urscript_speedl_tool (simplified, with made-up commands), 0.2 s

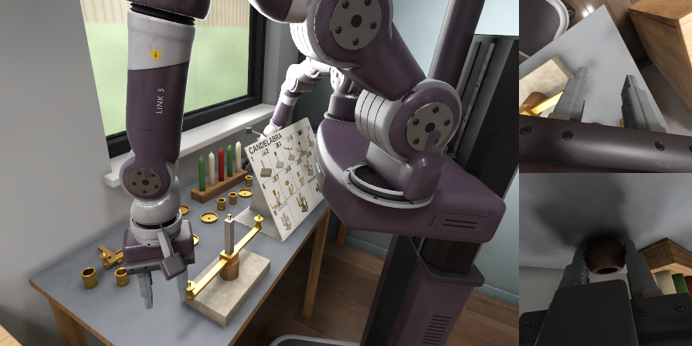R -26 559 1196, -55 82 -14, 25 0 -97, 44. L -133 400 354, 0 100 0, -95 0 -31, 42. Base. Camera 582, 2 44 90, 100 -5 0

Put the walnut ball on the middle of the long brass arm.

right: speedl(in_tool([-0.079, 0.014, -0.122, -0.03, 0.04, -0.08]), a=5)
right: rq_move(162)
left: speedl(in_tool([0.000, 0.000, 0.000, 0.00, 0.00, 0.00]), a=5)
left: rq_move(141)
set_base([0.000, 0.000, 0.00])
